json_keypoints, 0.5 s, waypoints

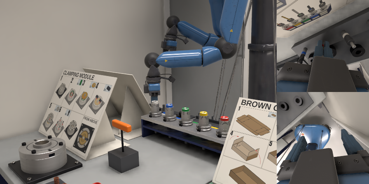R 347 -175 234, 18 3 -98, 20 -98 1, 94. L 454 161 62, 0 0 -100, 0 -100 0, 6. Base. Camera 557 1497 427, -2 -98 -21, -100 3 -5
{"right": {"points": [325.6, -179.0, 351.9, 335.6, -119.6, 233.5, 358.9, -231.1, 234.3]}, "left": {"points": [454.0, 160.8, 181.6, 454.0, 148.0, 61.6, 454.1, 173.8, 61.6]}, "base": [0.0, 0.0, 0.000]}

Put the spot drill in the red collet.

{"right": {"points": [325.7, -178.9, 351.9, 335.7, -119.5, 233.5, 359.0, -231.1, 234.3]}, "left": {"points": [453.4, 162.8, 201.5, 453.7, 152.9, 81.5, 453.7, 172.9, 81.5]}, "base": [0.1, -0.1, 0.000]}
